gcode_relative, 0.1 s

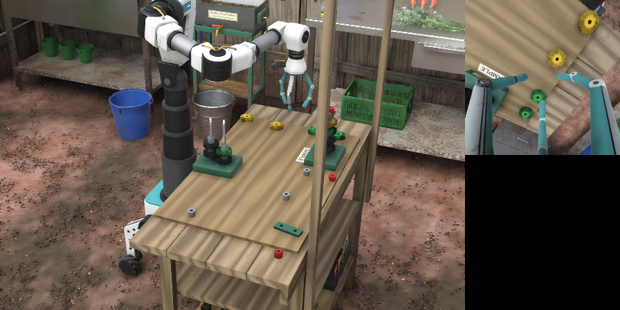R 548 -50 133, -1 0 -100, -4 100 0, 73, tips 0 -43 199, 37 21 199, -37 22 200. Base. Camera 1269 -2302 1290, -34 79 -51, 92 40 0

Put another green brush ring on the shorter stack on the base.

G91 G1 X15.8 Y5.8 Z-13.7 A0.0 B0.0 C0.0 S74.0
